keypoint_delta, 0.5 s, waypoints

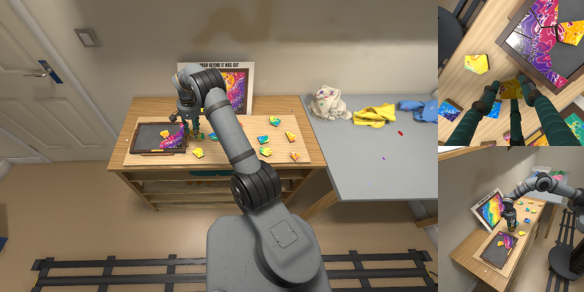R -128 725 602, 2 100 0, -99 2 10, 46. Base. Camera 813, 0 82 58, 100 0 0

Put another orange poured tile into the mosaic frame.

R464511488493501511504500489 B500501500
